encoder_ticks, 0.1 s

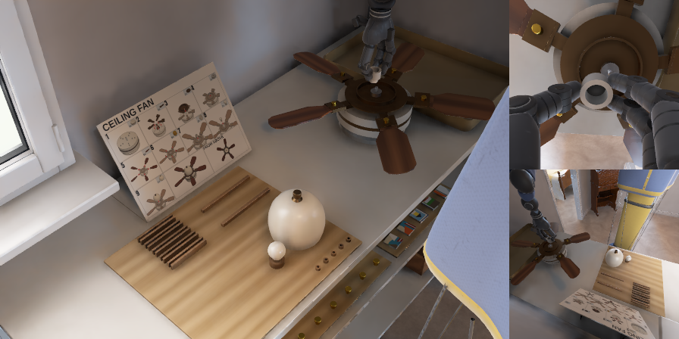R joints 101 38 -128 84 -61 11 -149, 855 -370 1020, -1 -1 -100, 25 -97 1, 30, tips 0 -26 176, 15 26 178, -15 26 178. Torso joints 912. Base. Camera -250 747 1996, 64 -39 -66, -55 -84 -3
3198,2481,593,3006,1357,2175,358,30,0,-26,176,15,26,178,-15,26,178,912,0,0,2048

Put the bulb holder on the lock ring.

3188,2486,583,2976,1370,2177,319,15,0,-17,173,15,19,176,-15,18,176,912,0,0,2048
